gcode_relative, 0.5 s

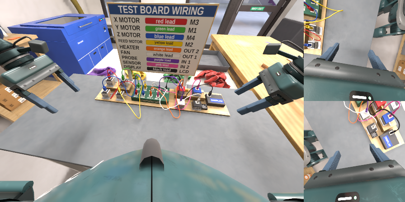R 348 -298 211, 17 40 -90, 91 -42 -2, 90. L 350 286 219, -9 -39 -92, -98 19 1, 90. Base. Head 0 47. Camera 108 0 464, 68 0 -73, 0 -100 0

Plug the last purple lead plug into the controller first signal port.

T1 G91 G1 X-4.1 Y-4.2 Z3.6 A-0.1 B0.2 C0.0 S89.8
T2 G91 G1 X-8.3 Y12.7 Z4.0 A0.2 B0.0 C0.1 S89.6
